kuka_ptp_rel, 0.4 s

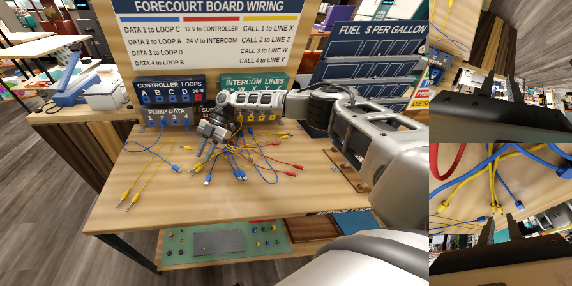R joints 79 37 -96 66 128 -77 -99, 479 -143 55, -31 56 -77, -87 -48 0, 27. L joints 32 71 -12 129 63 -87 41, 445 330 240, 64 0 -76, -1 100 0, 27. Torso joints 442. Base. Head -23 43. Camera 116 -33 470, 67 -29 -68, -39 -92 0

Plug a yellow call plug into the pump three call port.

R: PTP_REL {A1 -0.89, A2 -0.38, A3 0.00, A4 3.87, A5 -1.24, A6 3.26, A7 3.12}
R: GRIP(18.7)
